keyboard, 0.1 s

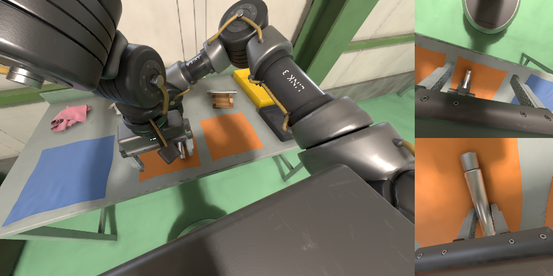R -125 506 371, 0 100 0, 96 0 29, 29. L -101 297 172, 0 100 0, -93 0 -37, 110. Base. Head -22 52. Camera 523, 0 79 62, 100 0 0

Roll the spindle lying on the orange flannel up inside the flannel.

R> z5
